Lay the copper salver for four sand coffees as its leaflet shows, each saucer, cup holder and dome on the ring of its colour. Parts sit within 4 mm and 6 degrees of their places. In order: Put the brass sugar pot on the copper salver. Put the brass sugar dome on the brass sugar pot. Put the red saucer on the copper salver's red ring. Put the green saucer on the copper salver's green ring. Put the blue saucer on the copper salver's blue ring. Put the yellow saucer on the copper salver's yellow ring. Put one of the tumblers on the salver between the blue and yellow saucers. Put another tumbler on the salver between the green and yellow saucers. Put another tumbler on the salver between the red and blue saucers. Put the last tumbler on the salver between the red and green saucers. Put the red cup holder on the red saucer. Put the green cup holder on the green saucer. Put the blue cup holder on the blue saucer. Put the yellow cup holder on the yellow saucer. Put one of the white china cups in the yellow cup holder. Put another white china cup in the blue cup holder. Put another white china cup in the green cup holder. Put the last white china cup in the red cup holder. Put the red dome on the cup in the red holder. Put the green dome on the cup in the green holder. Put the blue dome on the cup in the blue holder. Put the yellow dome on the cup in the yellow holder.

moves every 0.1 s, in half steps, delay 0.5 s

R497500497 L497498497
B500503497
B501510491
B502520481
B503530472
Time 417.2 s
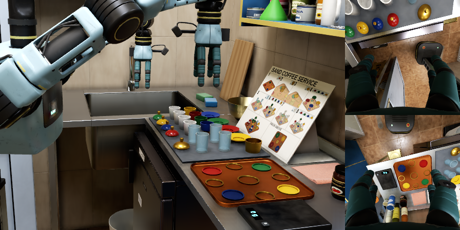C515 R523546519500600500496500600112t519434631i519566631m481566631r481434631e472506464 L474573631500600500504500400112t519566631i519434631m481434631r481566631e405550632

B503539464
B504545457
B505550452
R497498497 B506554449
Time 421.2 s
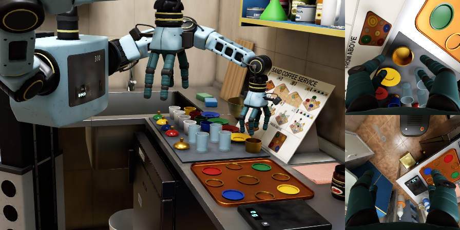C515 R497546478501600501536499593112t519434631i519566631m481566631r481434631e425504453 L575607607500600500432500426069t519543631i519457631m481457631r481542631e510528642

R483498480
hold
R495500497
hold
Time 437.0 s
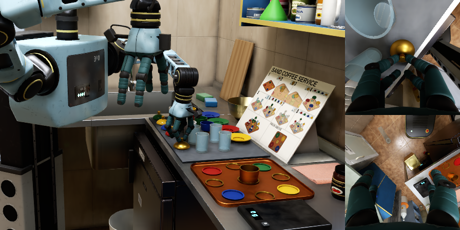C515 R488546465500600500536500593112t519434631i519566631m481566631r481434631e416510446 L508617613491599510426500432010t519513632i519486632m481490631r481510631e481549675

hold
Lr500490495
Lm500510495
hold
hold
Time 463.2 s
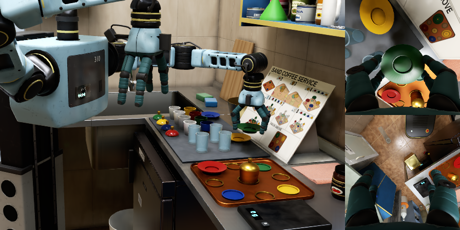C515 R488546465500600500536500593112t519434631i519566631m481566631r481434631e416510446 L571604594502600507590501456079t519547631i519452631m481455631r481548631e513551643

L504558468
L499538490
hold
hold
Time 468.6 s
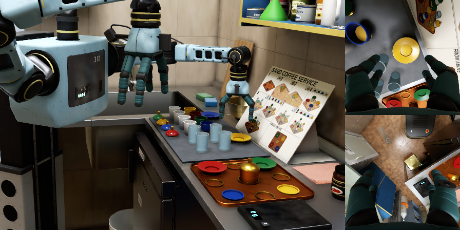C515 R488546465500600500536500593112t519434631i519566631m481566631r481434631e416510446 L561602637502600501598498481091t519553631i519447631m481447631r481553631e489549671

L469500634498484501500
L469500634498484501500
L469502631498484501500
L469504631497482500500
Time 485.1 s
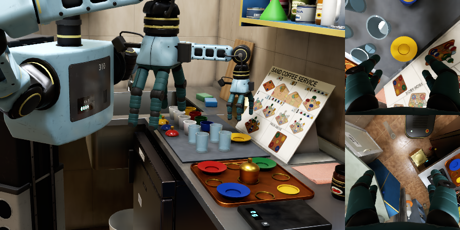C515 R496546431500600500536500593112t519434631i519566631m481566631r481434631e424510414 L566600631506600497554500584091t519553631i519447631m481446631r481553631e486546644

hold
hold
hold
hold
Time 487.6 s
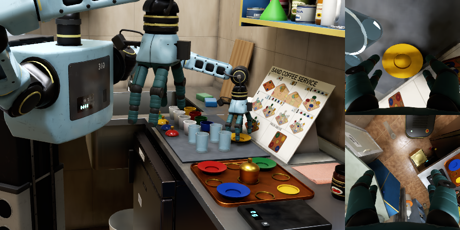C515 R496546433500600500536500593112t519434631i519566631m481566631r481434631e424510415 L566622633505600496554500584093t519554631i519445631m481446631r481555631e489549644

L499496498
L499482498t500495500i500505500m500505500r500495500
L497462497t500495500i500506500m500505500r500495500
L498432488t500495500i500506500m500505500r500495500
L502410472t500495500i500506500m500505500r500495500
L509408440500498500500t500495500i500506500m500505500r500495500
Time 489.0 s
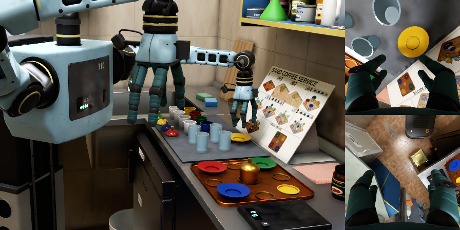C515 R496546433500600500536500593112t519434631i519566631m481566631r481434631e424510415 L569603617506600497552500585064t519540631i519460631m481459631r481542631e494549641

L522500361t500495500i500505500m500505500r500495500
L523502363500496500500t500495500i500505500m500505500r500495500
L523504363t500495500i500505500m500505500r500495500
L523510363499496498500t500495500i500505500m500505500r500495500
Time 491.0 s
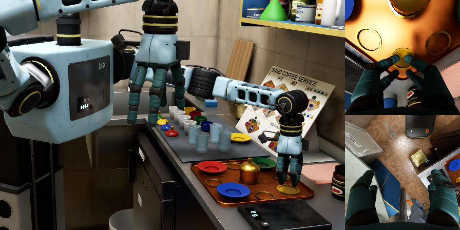C515 R496546433500600500536500593112t519434631i519566631m481566631r481434631e424510414 L587620529506600497546500589005t519509631i519488631m481487631r481514631e526563582

Lt500495498i500506497m500505498r500495498
L498500504i500507497
hold
hold
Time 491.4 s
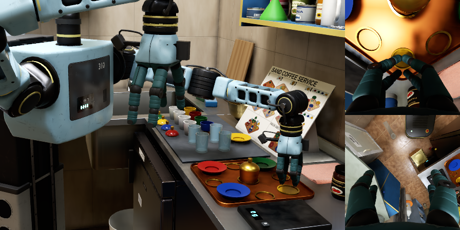C515 R496546433500600500536500593112t519434631i519566631m481566631r481434631e424510414 L587620529506600497546500589000t519506632i519492632m481492631r481508631e526563582

L497482505t500501500i500502499m500499500r500501500
L495464512t500521503i500482502m500480503r500519503
L491440533t500541501i500460501m500459502r500540502
L485428560t500543499i500455499m500456499r500544499
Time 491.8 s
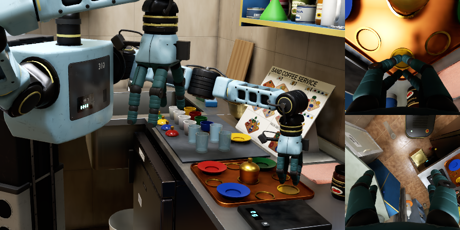C515 R496546433500600500536500593112t519434631i519566631m481566631r481434631e424510414 L587620530506600497546500589000t519505631i519493631m481494631r481507631e526563583

L480432591t500530496
L475444616t500514497r500517497
L472464631m500493499
L473476638
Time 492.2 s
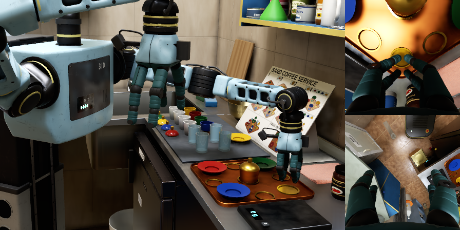C515 R496546432500600500536500593112t519434631i519566631m481566631r481434631e424510414 L586615532507600497546500589031t519525634i519478634m481477634r481523634e526562586

L471486639
L471492639
L471496639
L471498639
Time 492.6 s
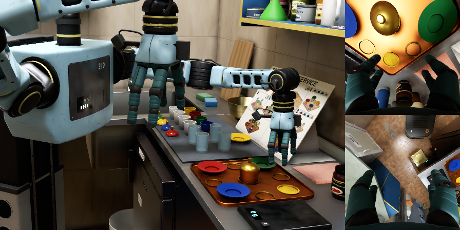C515 R496546433500600500536500593112t519434631i519566631m481566631r481434631e424510414 L583605549507600497546499589092t519554631i519446631m481447631r481554631e523559603

L470498641
L470496638
L470498638
L471496637
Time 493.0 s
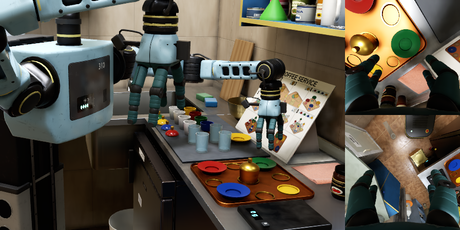C515 R496546433500600500536500593112t519434631i519566631m481566631r481434631e424510414 L578603572507600497546500589093t519555631i519445631m481445631r481555631e514557621

L470496638
L470496635
L470500632
L473504623
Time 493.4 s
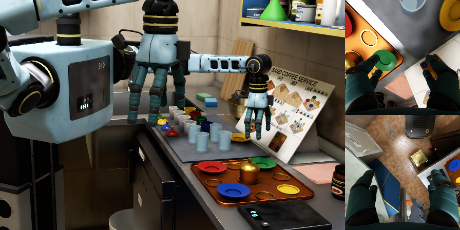C515 R496546433500600500536500593112t519434631i519566631m481566631r481434631e424510414 L573603596507600496546500589093t519555631i519445631m481445631r481555631e502553635

L479512596
L484518565
L491516533
hold
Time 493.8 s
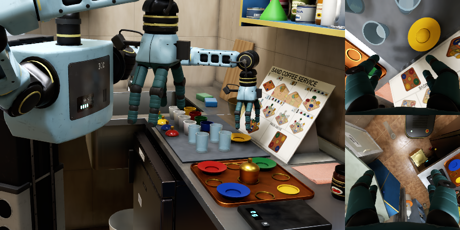C515 R496546433500600500536500593112t519434631i519566631m481566631r481434631e424510414 L568603619507600496546500589093t519555631i519445631m481445631r481555631e491548642

L497502503
hold
hold
hold
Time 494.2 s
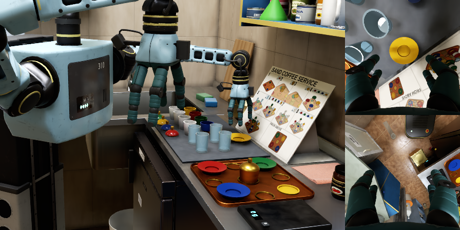C515 R496546433500600500536500593112t519434631i519566631m481566631r481434631e424510414 L566606633506600496546500589093t519555631i519445631m481445631r481555631e486546645

hold
L497498497
L496498495
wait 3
L499528498
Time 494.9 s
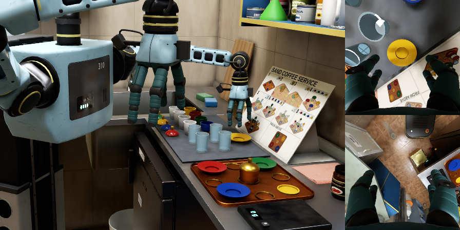C515 R496546433500600500536500593112t519434631i519566631m481566631r481434631e424510414 L566606633506600497546500589093t519555631i519445631m481445631r481555631e486545645

L502560499
L502582499
L499582498
L497558500
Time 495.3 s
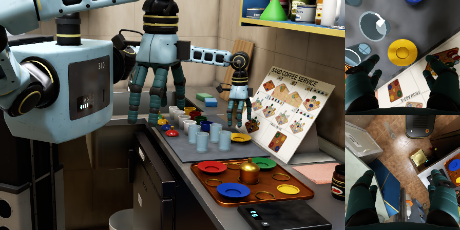C515 R496546433500600500536500593112t519434631i519566631m481566631r481434631e424510414 L565606633506600497546500589093t519555631i519445631m481445631r481555631e486545645

L497532500
hold
L496502498
hold
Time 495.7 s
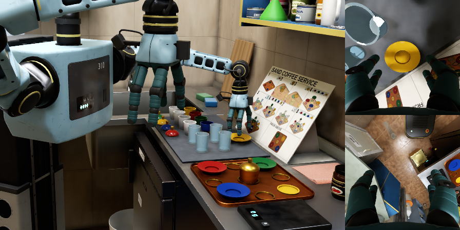C515 R496546433500600500536500593112t519434631i519566631m481566631r481434631e424510414 L566618633506600497546500589093t519555631i519445631m481445631r481555631e488548644

hold
hold
Lt500494500i500505500m500505500r500494500
hold
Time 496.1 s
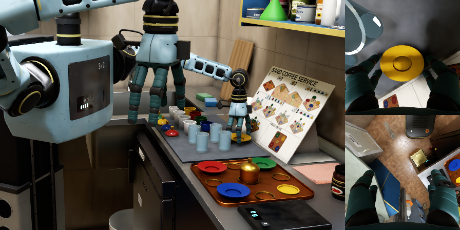C515 R496546433500600500536500593112t519434631i519566631m481566631r481434631e424510414 L566622633506600497546500589093t519555631i519445631m481445631r481555631e489548644

Lt500494500i500505500
Lt500494500i500505500m500505500r500494500
Lt500494500i500505500m500505500r500494500
Lt500500501i500501500r500499500
Lt500497501i500505501r500496501
Lt500493500i500510501m500508501r500491501
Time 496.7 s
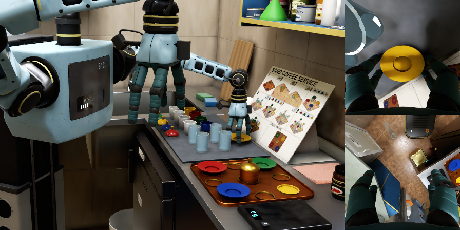C515 R496546433500600500536500593112t519434631i519566631m481566631r481434631e424510414 L566622633506600497546500589083t519549631i519449631m481449631r481550631e489548644

Lt500489500i500516501m500513501r500485501
Lt500489500i500516501m500515501r500484500
Li500516500m500515500
hold
Lt499491500
hold
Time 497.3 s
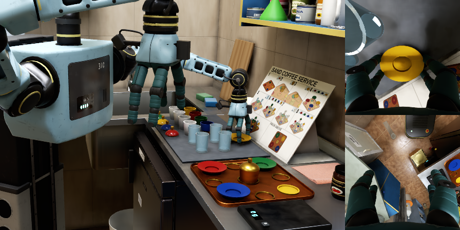C515 R496546433500600500536500593112t519434631i519566631m481566631r481434631e424510414 L566622633506600497546500589078t519545631i519451631m481452631r481547631e489548644

hold
L497480500
L497460497
L500430487
L502410472
L508408441
L515420409
L521442383
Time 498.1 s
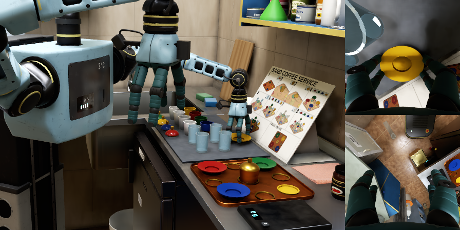C515 R496546433500600500536500593112t519434631i519566631m481566631r481434631e424510414 L566621633506600497546500589077t519545631i519452631m481452631r481546631e488548644

L524462370
L524480364e567524459
L522488361e570522449
L522494361e569524442
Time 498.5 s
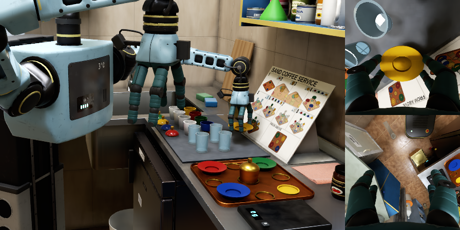C515 R496546433500600500536500593112t519434631i519566631m481566631r481434631e424510414 L567607627507600497546500589077t519545631i519452631m481452631r481546631e489547643

L522496361e570528434
L522500361e572524424
L523500360
L525500362
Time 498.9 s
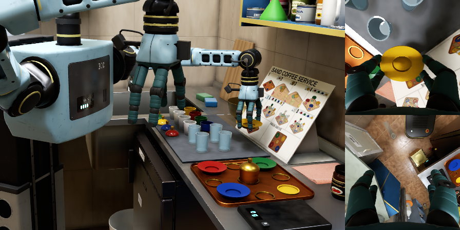C515 R497546433500600500536500593112t519434631i519566631m481566631r481434631e424510415 L572601605506600497546500589077t519545631i519452631m481452631r481546631e500552637

L525504362
L523510363
L522516364
L521526367
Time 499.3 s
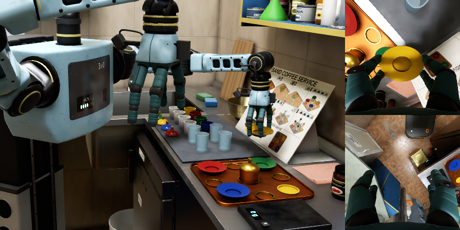C515 R496546433500600500536500593112t519434631i519566631m481566631r481434631e424510414 L576601581506600497546499589077t519545631i519452631m481452631r481546631e512556625

L522538371
L518556385
L515572403
L510572437
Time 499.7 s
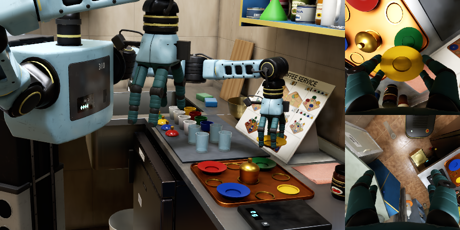C515 R496546433500600500536500593112t519434631i519566631m481566631r481434631e424510415 L581602557506600497546500589077t519545631i519452631m481452631r481546631e522558607

L504562468
L501540489
hold
hold
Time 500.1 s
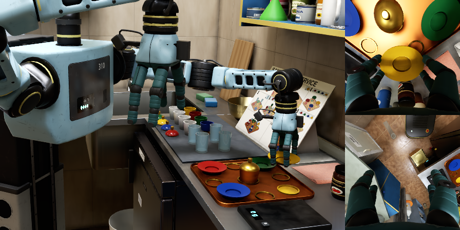C515 R496546433500600500536500593112t519434631i519566631m481566631r481434631e424510414 L585610536505600498546500589077t519545631i519452631m481452631r481546631e526560588

hold
hold
hold
hold
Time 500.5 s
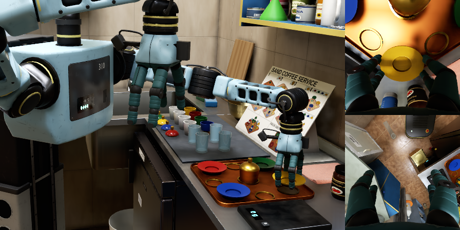C515 R496546433500600500536500593112t519434631i519566631m481566631r481434631e424510414 L586619529506600497546500589077t519545631i519452631m481452631r481546631e526563582

L498498504
L497498505
hold
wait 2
L500508503499500498500
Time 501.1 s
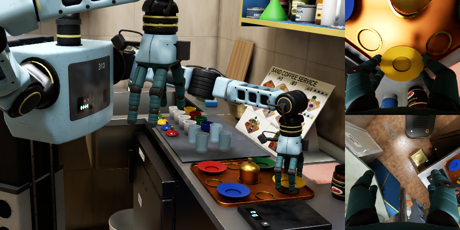C515 R496546433500600500536500593112t519434631i519566631m481566631r481434631e424510414 L587620529506600497546500589077t519545631i519452631m481452631r481546631e526563583

L501518504497500497500
L501522504
L500516503497500497500
hold
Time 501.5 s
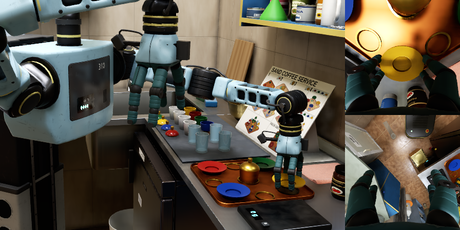C515 R496546433500600500536500593112t519434631i519566631m481566631r481434631e424510414 L586620530506600497546500589077t519545631i519452631m481452631r481546631e526563583

hold
L497500503
hold
hold
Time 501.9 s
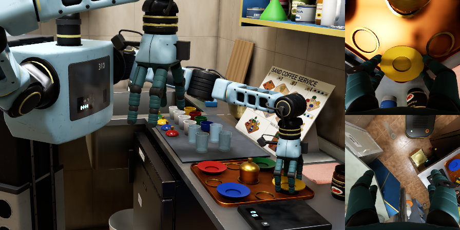C515 R496546433500600500536500593112t519434631i519566631m481566631r481434631e424510414 L587623530508600496546500589077t519545631i519452631m481452631r481546631e526565584

hold
Lt500495500i500508500m500507500r500493500
Lt501500500i500499500m500501500r500501500
Lt500502500i500498500m500498500r500502500
Lt500504500i500496500m500496500r500504500
Lt499507500i500495500m500494500r500506500
Li500495500m500494500
Li500499500m500499500r500503500
hold
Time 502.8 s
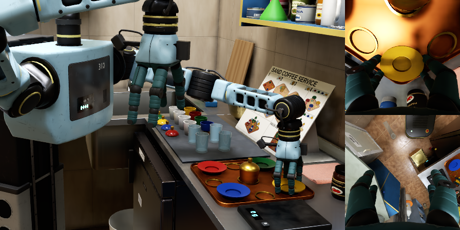C515 R496546433500600500536500593112t519434631i519566631m481566631r481434631e424510414 L587624530508600496546500589081t519547631i519449631m481450631r481548631e525565584

L498490501
L498476504
L493452514
L485426529501500502500
L474414550
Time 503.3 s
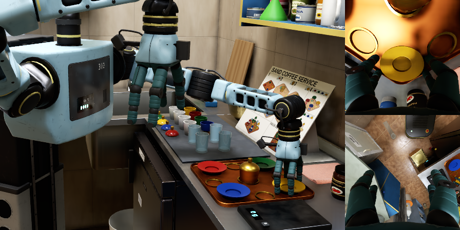C515 R496546433500600500536500593112t519434631i519566631m481566631r481434631e424510414 L587624530508600496546500589091t519553631i519446631m481446631r481553631e525565584

L461416575501500504500
L452430598
L445446612502500506500
L442462620
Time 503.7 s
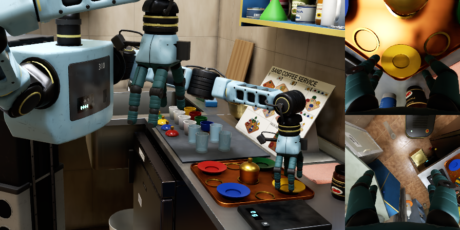C515 R496546432500600500536500593112t519434631i519566631m481566631r481434631e424510414 L586617532508600496546500589091t519553631i519446631m481447631r481553631e526563587

L441476623502500506500
L440486624502500506500
L438492625504500507500
L438496625
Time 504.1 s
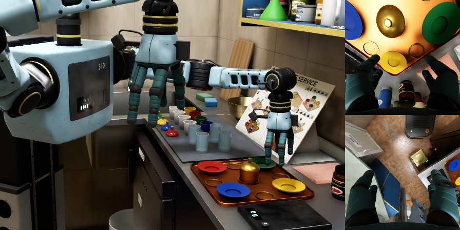C515 R496546433500600500536500593112t519434631i519566631m481566631r481434631e424510414 L579604546508600496546500589091t519553631i519446631m481447631r481553631e523559604

L438498625504500507500
L438500625
L438500625502500506500
L438504622502500506500
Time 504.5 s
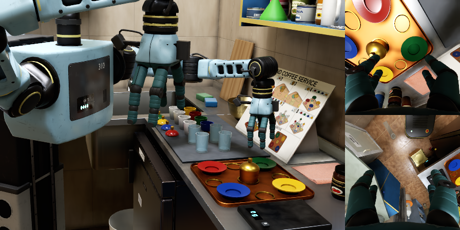C515 R496546433500600500536500593112t519434631i519566631m481566631r481434631e424510414 L569601567506600497546500589091t519553631i519446631m481447631r481553631e513557623

L442510617502500506500
L451520597502500506500
L464530569
L478528539
